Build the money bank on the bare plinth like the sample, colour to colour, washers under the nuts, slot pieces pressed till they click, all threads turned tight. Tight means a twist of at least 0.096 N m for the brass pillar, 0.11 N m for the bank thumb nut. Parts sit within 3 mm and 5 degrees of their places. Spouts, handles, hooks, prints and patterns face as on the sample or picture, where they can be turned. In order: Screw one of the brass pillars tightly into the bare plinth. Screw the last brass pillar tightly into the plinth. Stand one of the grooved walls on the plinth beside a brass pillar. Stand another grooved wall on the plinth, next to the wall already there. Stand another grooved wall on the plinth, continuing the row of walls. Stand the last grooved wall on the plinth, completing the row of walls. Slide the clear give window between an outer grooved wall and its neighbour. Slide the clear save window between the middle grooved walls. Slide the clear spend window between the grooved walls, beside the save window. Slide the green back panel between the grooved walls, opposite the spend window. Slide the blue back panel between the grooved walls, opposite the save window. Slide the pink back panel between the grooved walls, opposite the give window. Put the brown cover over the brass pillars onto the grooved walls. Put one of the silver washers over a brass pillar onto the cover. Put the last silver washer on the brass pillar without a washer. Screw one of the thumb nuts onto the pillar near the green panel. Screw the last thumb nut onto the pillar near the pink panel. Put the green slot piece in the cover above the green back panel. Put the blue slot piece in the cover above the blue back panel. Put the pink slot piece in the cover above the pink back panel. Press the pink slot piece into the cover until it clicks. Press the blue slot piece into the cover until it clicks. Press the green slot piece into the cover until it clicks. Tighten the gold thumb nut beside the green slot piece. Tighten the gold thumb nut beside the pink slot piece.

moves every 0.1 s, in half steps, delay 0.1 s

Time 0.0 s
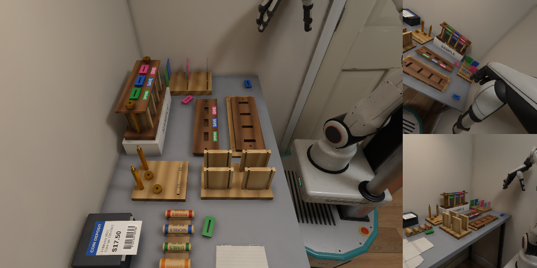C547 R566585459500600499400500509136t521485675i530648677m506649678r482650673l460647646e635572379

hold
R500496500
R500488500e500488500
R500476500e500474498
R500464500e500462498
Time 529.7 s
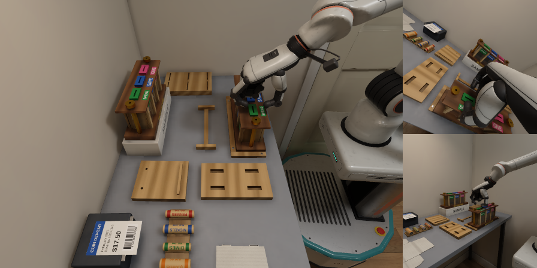C547 R533617386497600500400497499025t523533654i524599656m509562605r486558593l470557583e668529399

R501498546500474500500r500500501l500499501
R501498546500474500500
R501500552500472500500
R502500558500472500500l501500500
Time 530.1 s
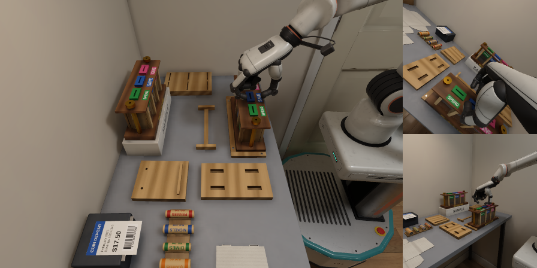C547 R532616398497600499403497476025t523533654i524599656m509562605r486557594l469555584e664528395

R502500560500470500500
R500498562500470500500
R501500580502466500500
R502500600502462498500
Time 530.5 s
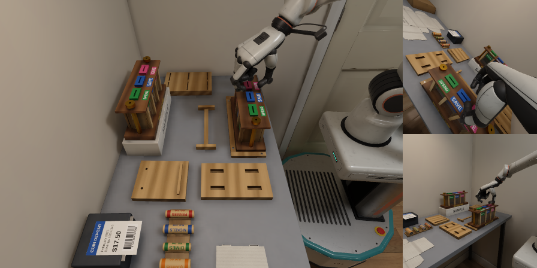C547 R532616410497600498410496457025t523533654i524599656m509562605r486557594l470556584e654526395

R501504608500466498500
R501508604500474498500
R501512580500484498500
R503518550
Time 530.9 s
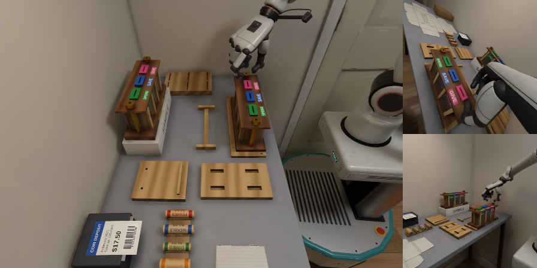C547 R532617433496600497422495438025t523533654i524599656m509562605r486557594l470556584e638526404

R502514524
hold
hold
hold
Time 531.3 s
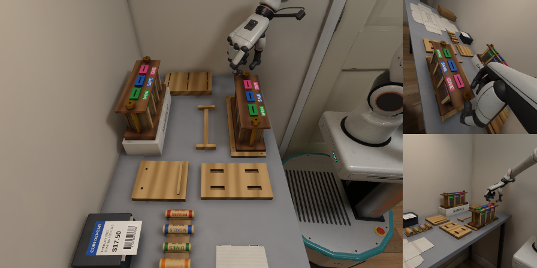C547 R532619438498600497423496437025t523533654i524599656m509562605r486557594l470556584e636527406

R502500500
hold
hold
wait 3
R502510498t501507500i501495500
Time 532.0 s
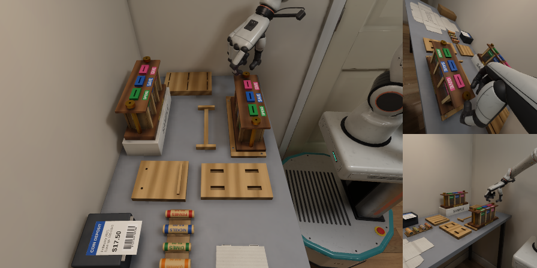C547 R532619438498600497423497437025t523533654i524599656m509562605r486557594l470556584e636527405

R502522498t501513500i501489500
R502522498t501512500i501489500
R500514498t500508500i500494500
Rt500493500i500499500
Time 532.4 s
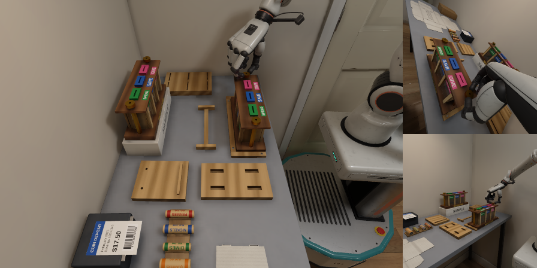C547 R532623437498600497423496437010t524544655i525589656m509561605r486557594l470556584e635527406

Rt500498498i501496498m500500499r500500498l500500499
Rt501504496i502491496m500500496r500500496l500500496
R502500500t501511495i502487494m500500495r500500496l501501496
Rt501508497i502491496m500500495r500500496l501501496
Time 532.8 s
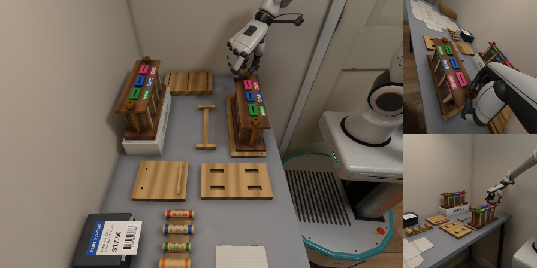C547 R532624437498600497423497437009t524543653i525586655m509561601r486557590l470556581e635527406

R502498500500502500500t501508498i501491496m500500495r500500496l501501496
R504498500500512500500m500500496r500500496
R504498500500528500500t502512496i502486495m500500496r500501496l500501497
R504498502502548500500t502513496m500500496r500501496l500501497
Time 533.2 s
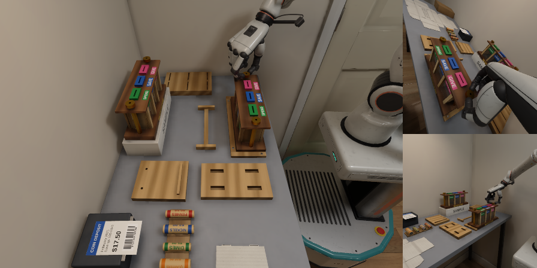C547 R532624437498600497417497445009t523543653i525586655m509561596r486557585l470557577e638526404

R504498502502562500500m500500496r499501496l500501497
R506498500502564502500m500501496r499501496l500501497
R506498498502558502500
R504498496502552502500t505512496m500502498r500502498l500501498
